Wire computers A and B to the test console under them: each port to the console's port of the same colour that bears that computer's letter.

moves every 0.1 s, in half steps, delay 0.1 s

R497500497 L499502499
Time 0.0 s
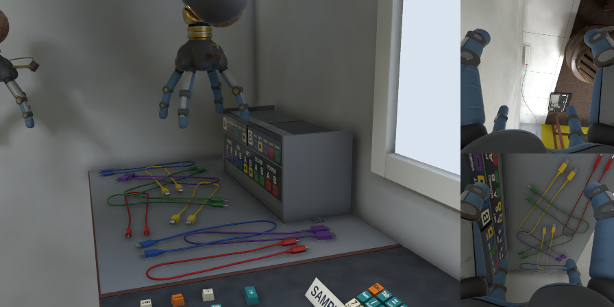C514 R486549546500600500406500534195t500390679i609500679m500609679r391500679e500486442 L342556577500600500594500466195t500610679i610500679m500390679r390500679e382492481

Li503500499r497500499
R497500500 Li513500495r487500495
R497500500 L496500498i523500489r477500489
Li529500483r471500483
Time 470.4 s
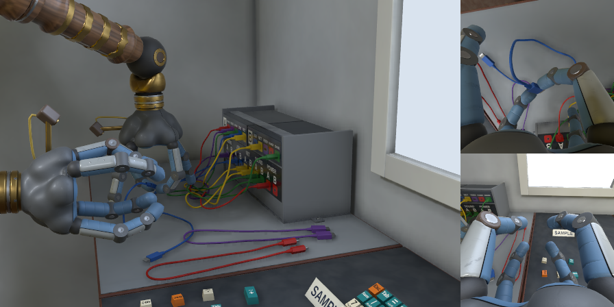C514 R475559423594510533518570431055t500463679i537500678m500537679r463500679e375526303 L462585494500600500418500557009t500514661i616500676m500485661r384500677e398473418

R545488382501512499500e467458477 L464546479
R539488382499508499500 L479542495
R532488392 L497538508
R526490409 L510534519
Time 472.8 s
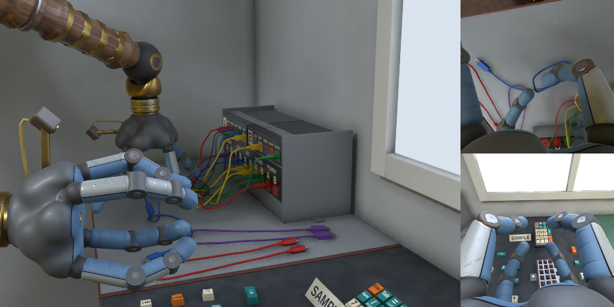C514 R490554382597508523511570429055t500463679i537500678m500537679r463500679e357507293 L461585497500600500418500557024t500522663i646500658m500478663r354500658e400475419

L499502499
hold
hold
hold
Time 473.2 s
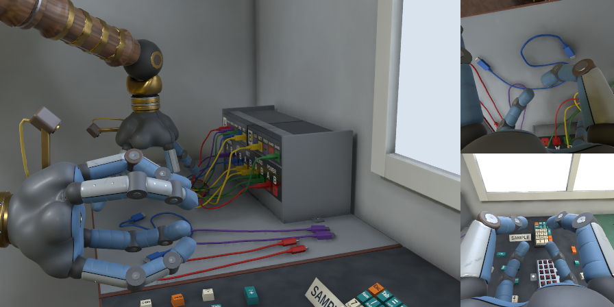C514 R491554382597508523511570429055t500463679i537500678m500537679r463500679e357507293 L461584498500600500418500557024t500522663i645500659m500478663r354500658e400475419

L497486497
L499468499
L497448500e514464509
L491436508e517454512
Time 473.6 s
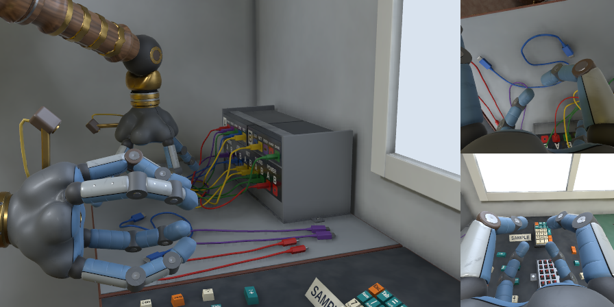C514 R491554382597508523511570429055t500463679i537500678m500537679r463500679e357507293 L461581498500600500418500557024t500522663i645500659m500478663r354500658e399473419

L479438539e535462519
L466454569e557480531
L463494577e571506534
L466534569
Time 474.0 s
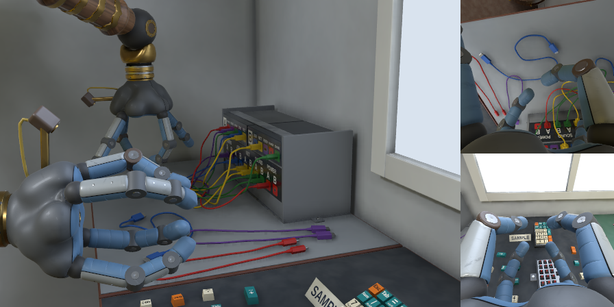C514 R490554382597508523511570429055t500463679i537500678m500537679r463500679e357507293 L457568506501600500418500557024t500522663i645500659m500478663r354500658e402464421

L479560539
L491570511500500500500
L497558497
L496538496e528526515
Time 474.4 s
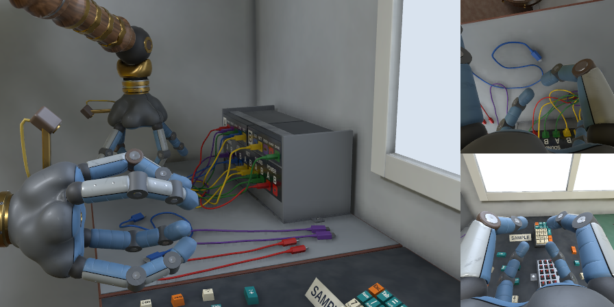C514 R491554382597509523510570429055t500463679i537500678m500537679r463500679e357507293 L452579516500600500418500557024t500522663i645500659m500478663r354500658e411473424

L497520497
hold
hold
hold
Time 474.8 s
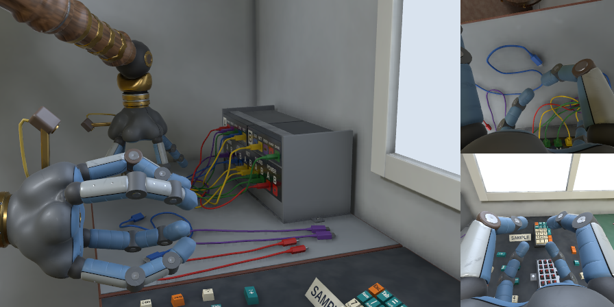C514 R490554382597508523510570429055t500463679i537500678m500537679r463500679e357507294 L452585516500600500418500557024t500522663i645500659m500478663r354500658e412476425

hold
hold
L494516497500502500500
L492536497500504500500
L489558497500506500500
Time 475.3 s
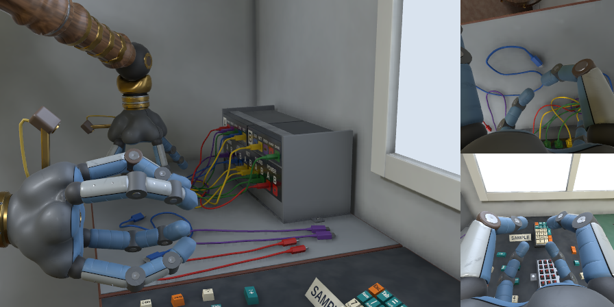C514 R490554382597508523511570429055t500463679i537500678m500537679r463500679e357507294 L452587516500600500419500558024t500522663i645500659m500478663r354500658e411477425

L486568494500506500500e519556515
L486562494500506500500e518548513
L490548496e515540510
L494534497501502499500e517532515
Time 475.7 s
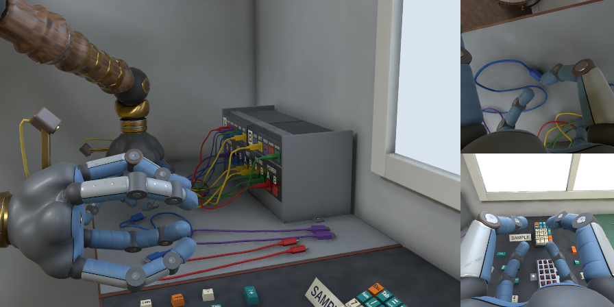C514 R491554382597509523510570429055t500463679i537500678m500537679r463500679e357508293 L450599515500600499421500561024t500522663i645500659m500478663r354500658e411487425

L494526497
L497520497
L496518498500496500500
L493510504500490500500
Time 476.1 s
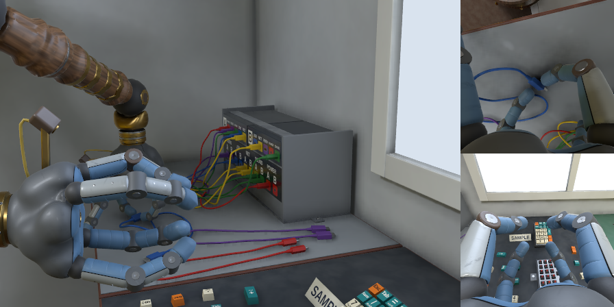C514 R490554382597508523511570429055t500463679i537500678m500537679r463500679e357507293 L449606515500600500421500562024t500522663i645500659m500478663r354500658e411491425

L491504505500486500500t500497500i501500499m500503500
L493504501500490500500t500495500m500505500
L496504498t500495500m500505500
Lt500495500m500505500
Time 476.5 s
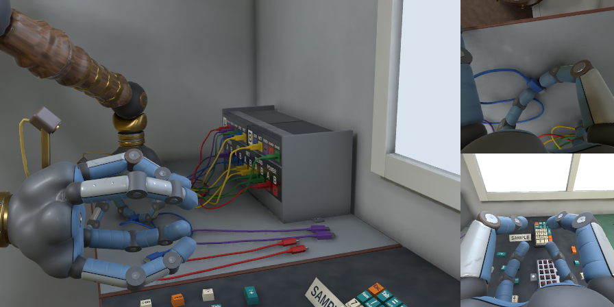C514 R491554382597508523511570429055t500463679i537500678m500537679r463500679e357507293 L448607516500600500417500555018t500518663i644500659m500481663r354500658e412492426

L499506499t500495500m500505500
Lt500498499m500504498
L497508497t500493494i499500501m500513491r505500504
Lt500487489i495500504m500521483r507500506
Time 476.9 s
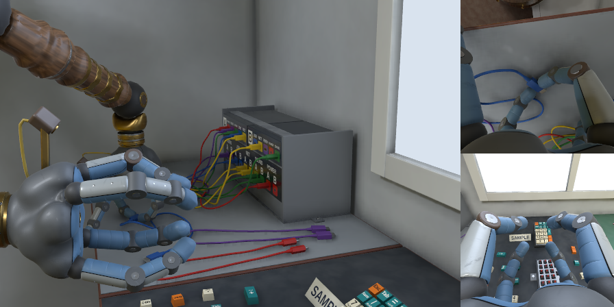C514 R490554382597508523511570429055t500463679i537500678m500537679r463500679e357508294 L448607516500600500417500555012t500516663i644500659m500484663r354500658e412492426

L497504497t500486488i491500507m500522481r508500506
L499492499t500486489i491500507m500522482r508500506
L499482499i492500506m500521483r508500506
L497476497i492500505r508500506e522484512
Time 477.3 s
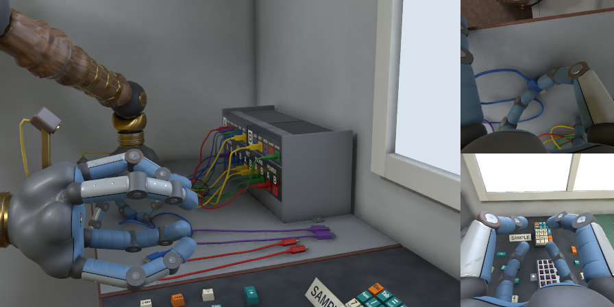C514 R491554382597508523511570429055t500463679i537500678m500537679r463500679e357508293 L448606516500600500417500556010t500515661i635500667m500486661r363500665e412492426

R496502498 L497472497i492500505r508500505e521482510
R490504513500496500500 L499464499i493500504m499521484r508500505
R481504529501492501500 L500456497i493500504r508500505
R469506549501486501500 L500438497i494500503r509500505
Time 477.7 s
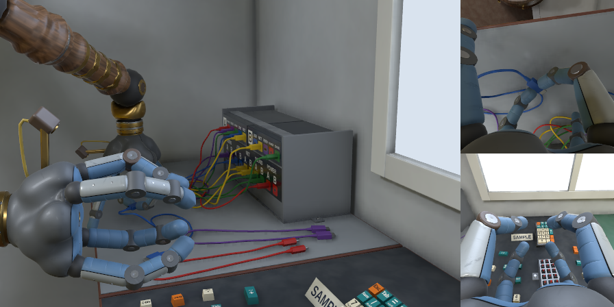C514 R489554384596509525512570430055t500463679i537500678m500537679r463500679e357508293 L448599516500600500417500556010t500515661i626500672m500486661r373500671e412487425

R458508568499482501500e527508505 L497422497i495500503e514448506
R449510588499478501500e535510505 L499416499i496500502r505500502e514440509
R441512598499474501500 L500416497i496500502r504500502e513446510
R440510605500472503500 L511418492e510448510
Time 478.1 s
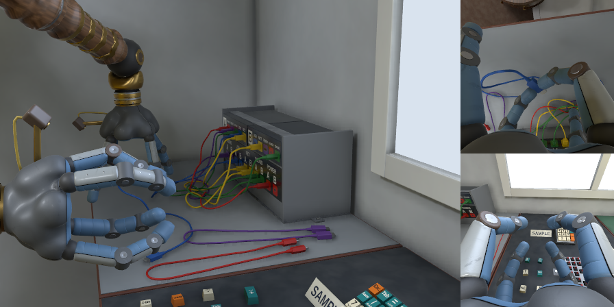C514 R480556401592510538521570432055t500463679i537500678m500537679r463500679e358509294 L448581516500600500417500556010t500515661i620500676m500486661r381500676e410475424

R438510606498472504500 L527422482e508448511
R440512605498472504500 L553438469e511458512
R440512605499470501500 L577456456e517476512
R440512605499470501500 L592468451501502501500e524486513
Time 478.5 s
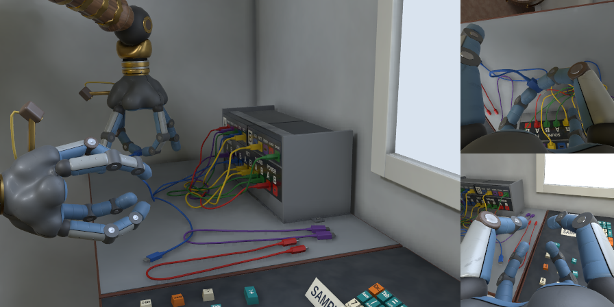C514 R466558426582513556532570436055t500463679i537500678m500537679r463500679e367512296 L456566512500600500417500555010t500515661i618500677m500486661r383500677e406463423

R440512605498472504500 L594472451e531490518
R440512605498472504500 L593472450499502499500e534490521
R440510602498472504500 L586476457499502499500e538494522
R444508592500474503500 L560502487e550510527
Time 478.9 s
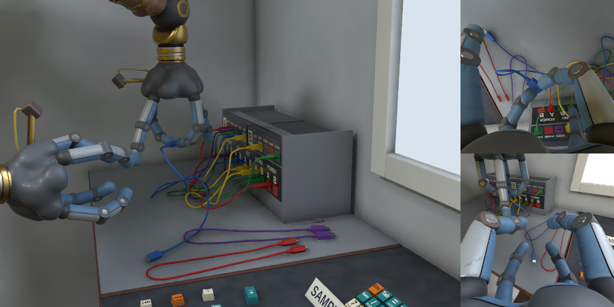C514 R453560450569515571543570443055t500463679i537500678m500537679r463500679e383516301 L477560501499600500418499557010t500515661i618500677m500486661r383500677e408461424

R453508578499478501500 L529528519e557520531
R466508557499484501500 L505536531e550518529
R477506536499488501500 L491528528
R487504515 L490514515
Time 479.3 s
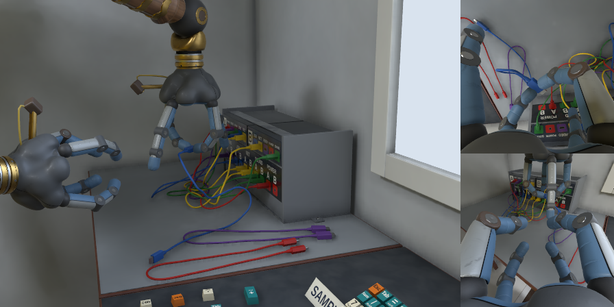C514 R444562467558517580550570449055t500463679i537500678m500537679r463500679e398520308 L483565505499600500418499557010t500515661i618500677m500486661r383500677e415464428

hold
R497502494
hold
hold
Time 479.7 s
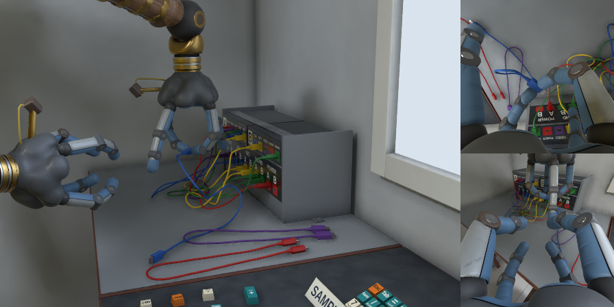C514 R443562468556517581551570449055t500463679i537500678m500537679r463500679e401520309 L482565506500600500418500557010t500515661i618500677m500486661r383500677e416465428

hold
hold
hold
R500500497
R510494496 Lt500488491i498500500m500517488r502500500
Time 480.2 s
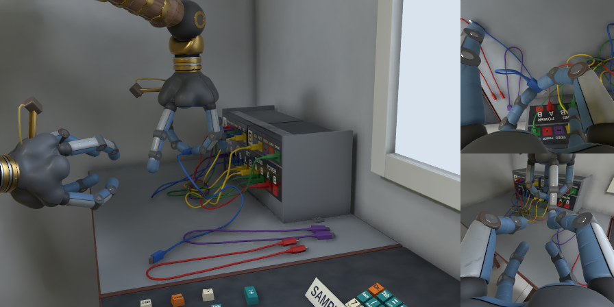C514 R443562468556517581551570449055t500463679i537500678m500537679r463500679e401520309 L482566506500600500418500557010t500515661i618500677m500486661r383500677e416465428

R523486495 Lt500490493m500514491
R541476494 Lt500491494i498500500m500512492r501500500
R555468500 Lt500492494m499511493
R563474528 Lt500493494m499510493
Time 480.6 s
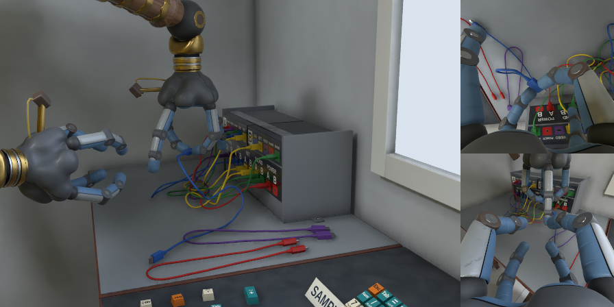C514 R449558468556518581551570449055t500463679i537500678m500537679r463500679e404516309 L482566506500600500418500557010t500515662i615500677m500485662r385500677e416465428

R567486561e603504576 Lt500493495m499509494
R574496592501500499500e593552597 Lm500509494
R575500608t500502500i499500500m500498500r503500500e590566611 Lt500494496m500508495
R557506589t500505500i496500500m500496500r505500500e583542601
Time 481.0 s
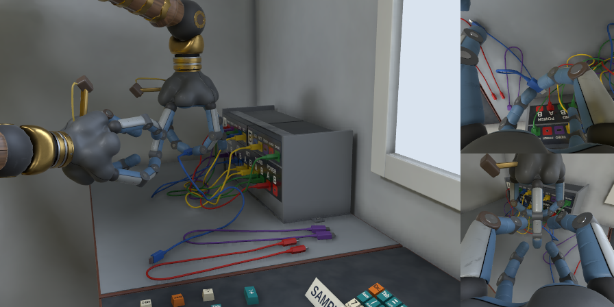C514 R464554480556517581551570450055t500463679i537500678m500537679r463500679e418517320 L482565506500600500418500557011t500515662i615500677m500485662r385500677e416464428

R536510557m500496500r505500500e563520578
R521520533t500505500i496500500m500496500r506500500e540520559
R514530520t500505500i496500500m500496500r506500500e526524547
R510532516t500505500i496500500m500496500r506500499e520524541
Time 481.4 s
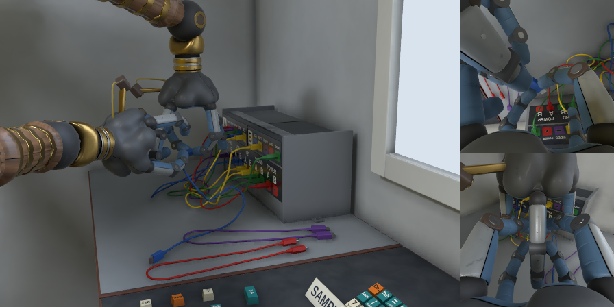C514 R475557495556517581551570450045t500468679i533500678m500533679r468500679e428524334 L482566506500600500418500557011t500515662i615500677m500485662r385500677e415464428

R508530511t500505500i496500500m500495500r506500499
R505520509t500505500i496500500m500495500r505500500
R503512506t500505500i496500500m500495500r504500500
Rt500505500i496500500m500495500r505500500
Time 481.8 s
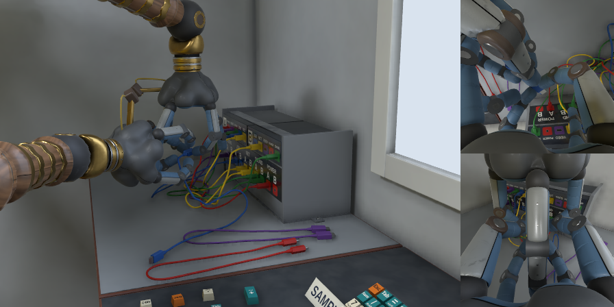C514 R477562498556517581551570450035t500474679i529500679m500528679r474500678e428529337 L482566506500600500418500557011t500515662i615500677m500485662r385500677e416464428

Rt500505500i496500500m500495500r505500500 L497498497
R497500497t500505500i495500500m500495500r505500500
R499498499t500505500i495500500m500495500r505500500 L499498496
Rt500505500i495500500m500495500r505500500
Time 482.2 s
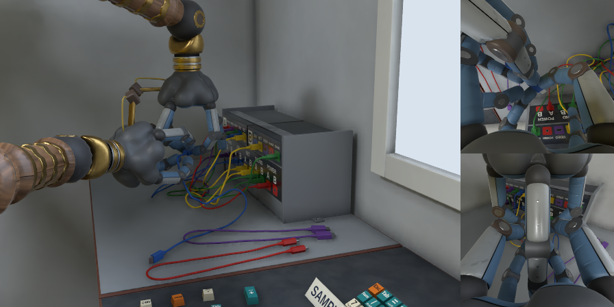C514 R477563499556517581551570450022t500481679i524500679m500522679r480500679e429530338 L482565506500600500418500557011t500515662i615500677m500485662r385500677e415464428

R500500500t500505500i495500500m500495500r505500500 L499498499
R501500501t500505500i495500500m500494500r506500500 L499498499
R501500501t500505500i495500500m500494500r506500500 L499496499t500496497m500507496
R501500501t500505500i495500500m500494500r501500500 Lt500498499m500503499
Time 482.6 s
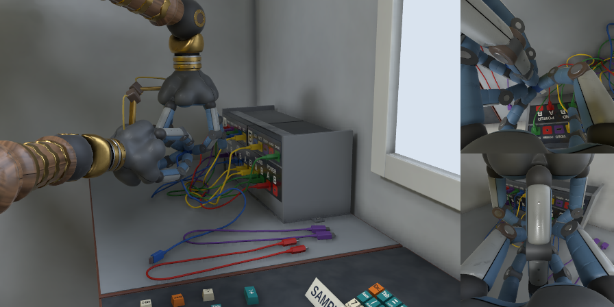C514 R477562500556517581551570450010t500487679i518500679m500517679r486500679e430529339 L482565506500600500418500557011t500515662i615500677m500485662r385500677e415464428

R501498501t500500499i494500500m500499499r500500499 L497498497t500501500m501500500
Ri494500500 L496498496t500501500m501499500
R500498500i494500499 Lt500502500m501498499
Ri493500499 L497498497t500502500m500498499
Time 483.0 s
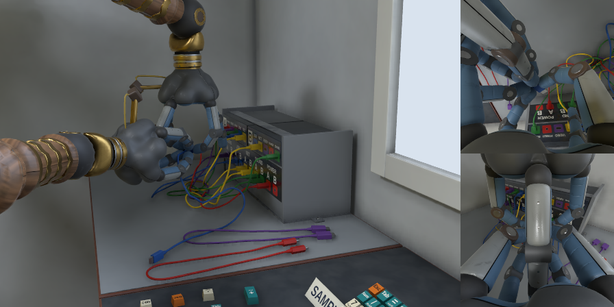C514 R478562500556517581551570450008t500488679i513500680m500515680r486500679e430529339 L482564506500600500418500557014t500516662i615500677m499483663r385500677e415463428

R500498497i492500501 L499496499t500505500i502500499m500496500r498500499
Ri492500501 L503488503m500496500
R497500497t500502499i491500498m500497499r503500499 L505478509t500502500i505500498r495500498
Rt500506497i489500491m500491495r509500495 L508466514i512500494r488500494
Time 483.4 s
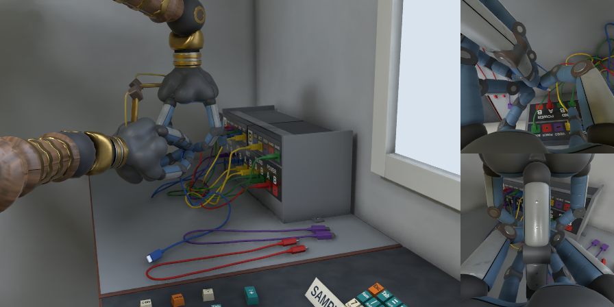C514 R478561500556517581551570450009t500487679i509500683m500515679r486500679e431528339 L483563507500600500418500557021t500521662i616500676m500480663r384500677e415463428

Rt500510495i484499487m500486492r514500492 L512456519i519500489r483500491
Rt500511494i482499486m500484491r516500491 L516442523t500501500i520500488r483500490
L518430527i516500489r484500489e540464536
Rm500486492 L519428529i510500492r488500491e542460541
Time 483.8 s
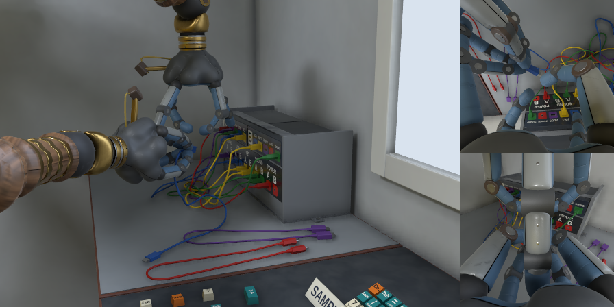C514 R478561500556517581551570450003t500489678i509502680m500512678r488500678e431528339 L486553511500600500418500557023t500521662i634500667m500479663r367500668e418459431

L521432527i506500495r492500493e542466541
L516448523e539474538
L510464513i502500498r496500497
L504482507r496500496
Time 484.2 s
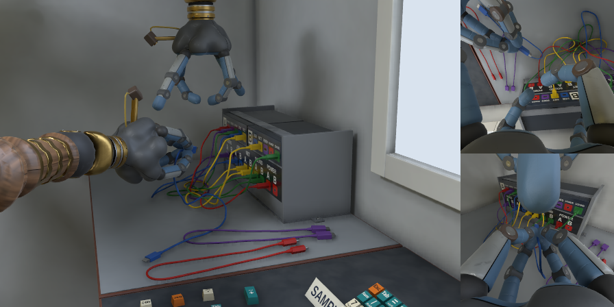C514 R478561501556517581551570450003t500490678i509501680m500512678r489500678e431528339 L490538517500600500418500557024t500522662i645500658m500479663r357500661e422451436

Lr497500497
hold
hold
hold
R497502497521506530500
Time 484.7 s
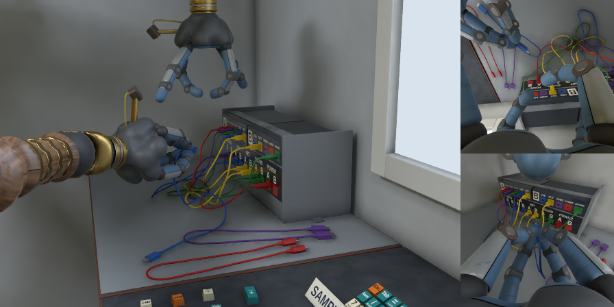C514 R478561500556517581551570450003t500490678i509501680m500512678r489500678e431528339 L491536519500600500418500557024t500522662i646500658m500479663r354500657e423450437

R497502497540512559500
R497502497547514569500e454578516
R497502497549514569500
R499502496549516569500
